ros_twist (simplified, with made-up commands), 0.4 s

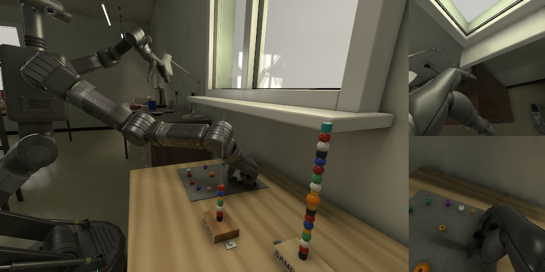R 476 -669 9, 15 28 -95, 87 -50 0, 10, tips 17 29 107, 17 65 108, 6 43 74, -10 40 66, -22 39 59. L 497 -86 362, 0 0 -100, -100 0 0, 96, tips 15 12 123, 21 -106 124, 4 -106 125, -13 -107 122, -28 -104 102. Camera -2 -1010 315, 65 72 -25, 74 -67 2

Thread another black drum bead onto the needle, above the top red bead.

right_twist: {linear: {x: -0.002, y: -0.001, z: -0.014}, angular: {x: 0.00, y: 0.00, z: 0.00}}
right_gripper: {position: 0.004}
right_thumb: {thumb_x: 0.000, thumb_y: 0.006, thumb_z: 0.000}
right_index: {index_x: 0.001, index_y: -0.015, index_z: 0.001}
right_middle: {middle_x: 0.000, middle_y: 0.000, middle_z: 0.000}
right_ring: {ring_x: 0.000, ring_y: 0.000, ring_z: 0.000}
right_little: {little_x: 0.000, little_y: 0.000, little_z: 0.000}
left_twist: {linear: {x: 0.000, y: 0.001, z: 0.000}, angular: {x: 0.00, y: 0.00, z: 0.00}}
left_gripper: {position: 0.096}
left_thumb: {thumb_x: 0.000, thumb_y: 0.000, thumb_z: 0.000}
left_index: {index_x: 0.000, index_y: 0.000, index_z: 0.000}
left_middle: {middle_x: 0.000, middle_y: 0.000, middle_z: 0.000}
left_ring: {ring_x: 0.000, ring_y: 0.000, ring_z: 0.000}
left_little: {little_x: 0.000, little_y: 0.000, little_z: 0.000}
